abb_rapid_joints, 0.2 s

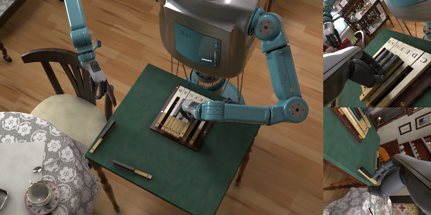R joints 98 79 -104 122 85 -28 -37, 477 -266 922, 41 -3 -91, 32 94 11, 22, tips 15 28 124, 21 65 125, 4 65 125. L joints 53 43 -54 117 86 -75 -38, 373 100 873, -4 -2 -100, 15 99 -2, 7, tips 16 -36 124, 21 -60 125, 3 -57 125. Torso joints 271. Base. Camera 1110 453 2406, -41 -27 -87, -49 87 -4
T_ROB_R: MoveAbsJ [98.0,78.6,-104.5,121.5,85.3,-28.3,-36.5], vmax, fine, tool0;
T_ROB_R: g_MoveTo 22.2;
T_ROB_R: Set_thumb [15.0,27.9,124.3];
T_ROB_R: Set_index [20.9,65.4,125.2];
T_ROB_R: Set_middle [4.0,65.0,125.3];
T_ROB_L: MoveAbsJ [53.0,42.9,-54.5,116.8,86.5,-74.9,-38.4], vmax, fine, tool0;
T_ROB_L: g_MoveTo 6.8;
T_ROB_L: Set_thumb [16.0,-36.2,123.9];
T_ROB_L: Set_index [21.1,-59.5,125.4];
T_ROB_L: Set_middle [2.7,-56.6,124.6];
Set_torso [271.3];
Set_base [0.0,0.0,0.0];

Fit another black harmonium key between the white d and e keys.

T_ROB_R: Set_thumb [15.1,27.9,124.3];
T_ROB_R: Set_index [20.8,65.4,125.2];
T_ROB_R: Set_middle [4.1,65.0,125.3];
T_ROB_L: MoveAbsJ [52.7,42.6,-54.7,115.8,86.5,-74.7,-39.1], vmax, fine, tool0;
T_ROB_L: g_MoveTo 0.0;
T_ROB_L: Set_thumb [16.1,-49.8,119.0];
T_ROB_L: Set_index [20.9,-53.4,123.4];
T_ROB_L: Set_middle [4.1,-50.2,121.6];
